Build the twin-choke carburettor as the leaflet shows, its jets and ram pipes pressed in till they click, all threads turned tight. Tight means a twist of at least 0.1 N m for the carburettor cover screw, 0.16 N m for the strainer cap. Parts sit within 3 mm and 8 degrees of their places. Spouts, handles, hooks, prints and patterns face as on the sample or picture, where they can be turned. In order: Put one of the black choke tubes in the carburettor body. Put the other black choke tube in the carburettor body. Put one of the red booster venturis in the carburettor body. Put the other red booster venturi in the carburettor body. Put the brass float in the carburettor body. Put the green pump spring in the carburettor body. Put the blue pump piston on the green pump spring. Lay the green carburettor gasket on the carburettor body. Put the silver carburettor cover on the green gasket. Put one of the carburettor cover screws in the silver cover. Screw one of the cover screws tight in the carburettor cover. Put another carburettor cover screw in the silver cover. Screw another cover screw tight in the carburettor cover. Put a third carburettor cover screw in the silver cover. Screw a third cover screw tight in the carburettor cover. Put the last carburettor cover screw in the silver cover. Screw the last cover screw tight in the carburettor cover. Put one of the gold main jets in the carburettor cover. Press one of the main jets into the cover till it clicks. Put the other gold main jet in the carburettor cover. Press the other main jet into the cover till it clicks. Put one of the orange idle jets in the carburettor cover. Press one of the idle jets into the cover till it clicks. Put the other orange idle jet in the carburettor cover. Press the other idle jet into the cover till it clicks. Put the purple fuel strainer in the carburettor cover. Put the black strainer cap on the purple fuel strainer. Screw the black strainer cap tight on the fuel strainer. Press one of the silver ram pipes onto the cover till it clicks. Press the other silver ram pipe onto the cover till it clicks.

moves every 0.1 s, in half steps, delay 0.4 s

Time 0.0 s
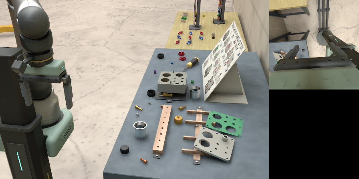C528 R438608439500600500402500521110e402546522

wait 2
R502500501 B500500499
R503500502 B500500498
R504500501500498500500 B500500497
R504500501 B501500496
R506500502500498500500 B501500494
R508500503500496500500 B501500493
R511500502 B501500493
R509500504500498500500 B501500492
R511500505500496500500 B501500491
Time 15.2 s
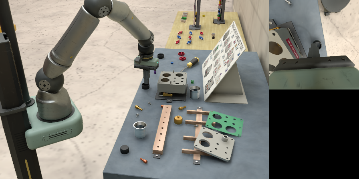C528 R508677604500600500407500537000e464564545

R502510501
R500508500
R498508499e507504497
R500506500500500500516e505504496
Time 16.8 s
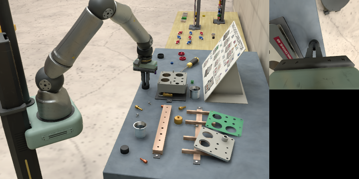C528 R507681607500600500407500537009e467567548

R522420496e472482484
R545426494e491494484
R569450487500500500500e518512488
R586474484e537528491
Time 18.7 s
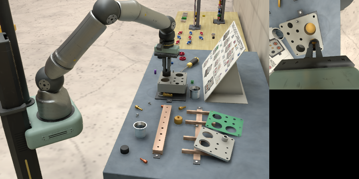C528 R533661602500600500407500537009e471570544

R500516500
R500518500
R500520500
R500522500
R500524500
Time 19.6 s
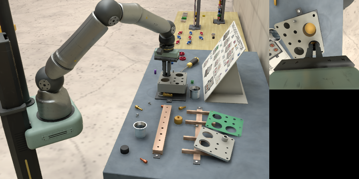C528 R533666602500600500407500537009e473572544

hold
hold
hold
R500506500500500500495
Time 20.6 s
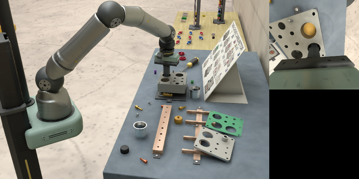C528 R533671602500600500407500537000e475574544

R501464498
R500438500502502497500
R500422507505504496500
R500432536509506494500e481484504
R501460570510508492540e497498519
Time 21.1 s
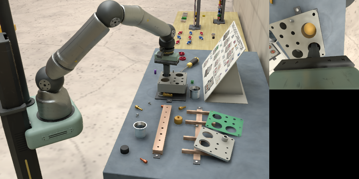C528 R533669602500600500407500537000e474573544

R501490595512508493540
R499512605512506493533
R500522607512506493500
R497522607512508493500
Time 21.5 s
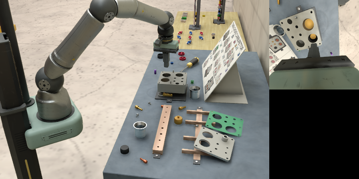C528 R533655607504600505409502540004e469568544

R499522608513508492500
R499522608513506492500
R499520608513506492500
R499520608512506493500e513536562
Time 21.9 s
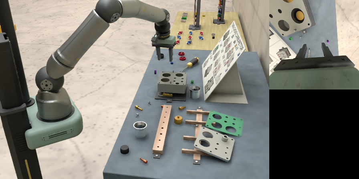C528 R533657630509599513411503545052e473572554

R497520607512506493500e512542564
R500522607512508493500
R500520607512508493500
R499520608514506493500
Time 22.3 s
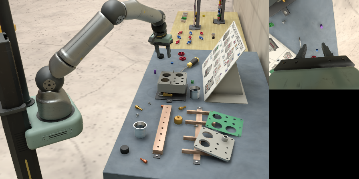C528 R533661654516596521414503550052e476578568

R499520608514506493500
R500520604513506495500
R499520601513506495500
R499518587511506495500
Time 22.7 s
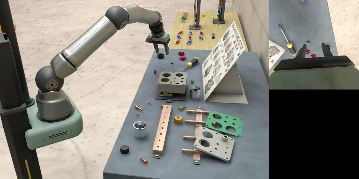C528 R534666678521594528417502555052e478588584

R500522558
R500524524504500498500
R501514506
R500504500501500498500
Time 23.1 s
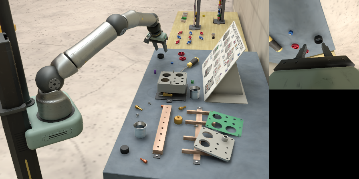C528 R534671701527589536419500559052e476600600

hold
hold
hold
hold
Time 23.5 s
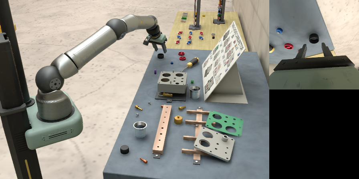C528 R534674706528588538420500560052e474607606

R500510500
R499522502
R499522502
R499516502
R500512500
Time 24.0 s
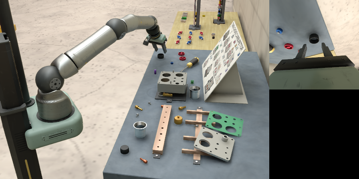C528 R534675706528588538420500560052e474607606

R500512500
R501508498
hold
R500500500
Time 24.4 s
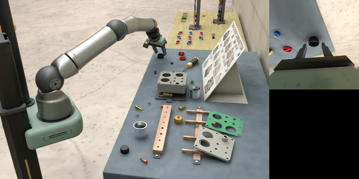C528 R533679707528588538420500560052e474608607

R499500502500500500479
hold
hold
hold
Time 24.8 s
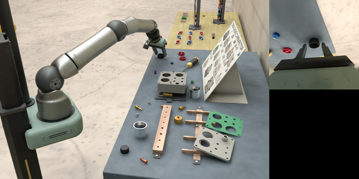C528 R534680707528588538420500560052e475609607

hold
R501500498500500500492
hold
R500500500
hold
R500496500
R500484500
R501470496
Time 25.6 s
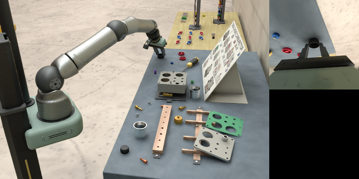C528 R534680707528588538420500560038e475609607

R499460473e509462470
R500456447
R501462421
R497476404
R499482395
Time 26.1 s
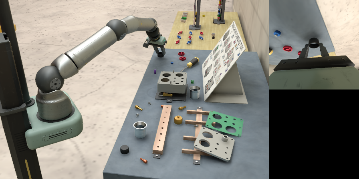C528 R534677706528588538420500560038e474607606

R499482395
R499482395
R499480395
R499480395e488454417
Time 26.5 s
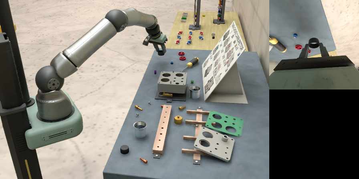C528 R533669690529588538420500560038e476591591

R500482396e488460417
R500482396e482462420
R499482395e476464421
R500482396e474470424
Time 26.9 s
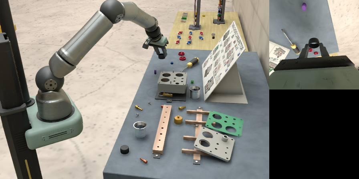C528 R533665667529588538420500560038e473577573

R500482396e472474423
R499482398e470476424
R498482397e467480424
R499482395
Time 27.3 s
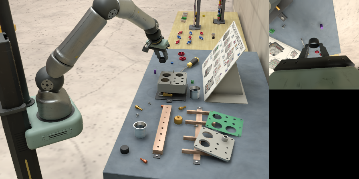C528 R532661644529588538420500560038e469568555

R501480395
R500482396
R500486401
R500502415
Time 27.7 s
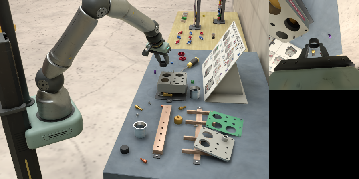C528 R531657621528588538420500560038e462563538

R501520435
R499530466
R500530490
R500520500
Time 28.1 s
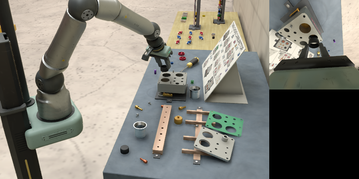C528 R531653598528588538420500560038e453560523

hold
hold
hold
hold
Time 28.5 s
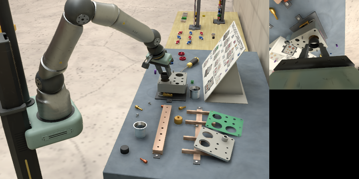C528 R530658589528588538420500560038e452562518

hold
R502502501
R502506501
R502510501
R500510500
R500510500
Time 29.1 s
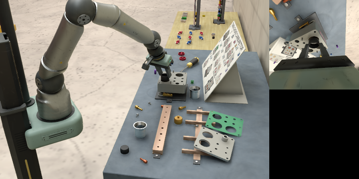C528 R530659589528588538420500560038e452562518

R500512500
R500512500
R500510500
R500508500
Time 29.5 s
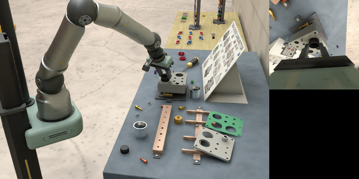C528 R531661589528588538420500560038e454563518

hold
hold
hold
R500502500500500500510
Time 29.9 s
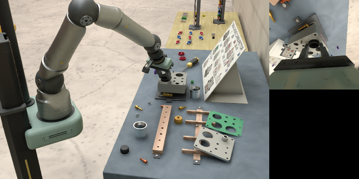C528 R531663589528588538420500560038e455563518

R500502500500500500509
hold
hold
hold
hold
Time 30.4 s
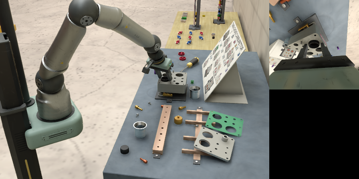C528 R531664589528588538420500560048e455563518

R500498500489500509500e507500514
R499496497477500516500
R500494500473500518500
R498494499473500518500
R498496499473500518500
R498496499475500519500
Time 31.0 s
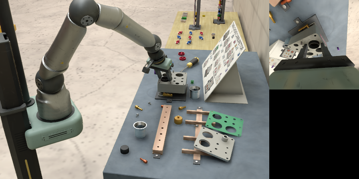C528 R531664589526590535420500560047e456563520

R498494499475500519500
R499496497474500516500
R500498500484500509500
R500500500495500504500
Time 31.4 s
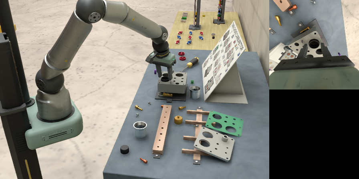C528 R530662588512598516420500560047e460564529

hold
R499500502500500500460
R500500500501500498460
R502500501501500498465
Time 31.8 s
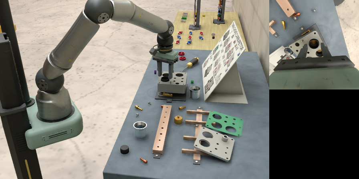C528 R530662588501600500420500560047e466567535

R500500500500500500500
hold
R500510500
R500518500
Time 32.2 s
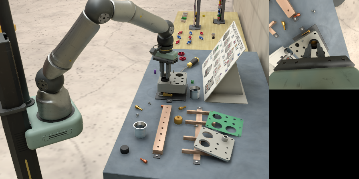C528 R530662588500600500420500560004e466567536

R500516500e511508495
R500508500500500500516
R500506500
hold
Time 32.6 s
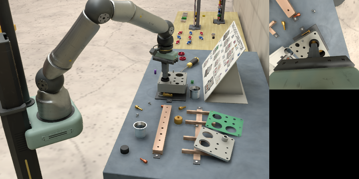C528 R530662588500600500420500560000e466567536

hold
hold
hold
hold
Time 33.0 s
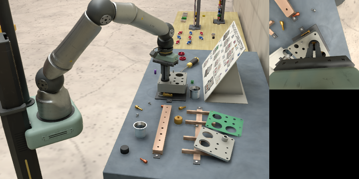C528 R530665588500600500420500560008e468568535

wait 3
R500510500
R500518500
R500522500
R498522499
R500522500
R500520500
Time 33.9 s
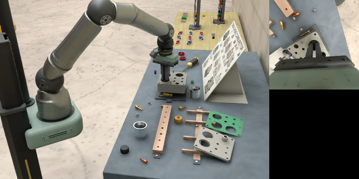C528 R530665588500600500420500560009e468568535

R500514500
hold
hold
hold
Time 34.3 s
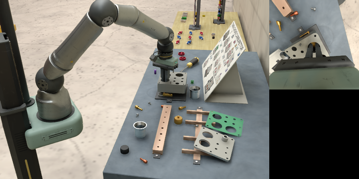C528 R530670588500600500420500560009e470570535

R500510500500500500495
R500510500500500500495
hold
R500498500
